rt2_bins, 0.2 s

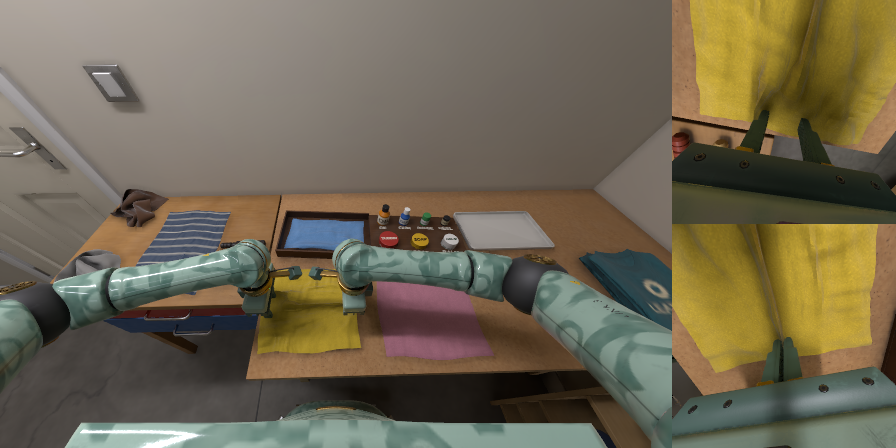R 370 -37 14, 2 0 -100, 100 3 2, 2. L 366 174 14, 1 1 -100, -100 -2 -1, 41. Base. Head 0 49. Camera 136 0 593, 66 0 -75, 0 -100 0

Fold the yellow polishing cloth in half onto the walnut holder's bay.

0 128 128 128 128 128 128 248 128 128 128 128 128 128 115 128 128 128 128 128
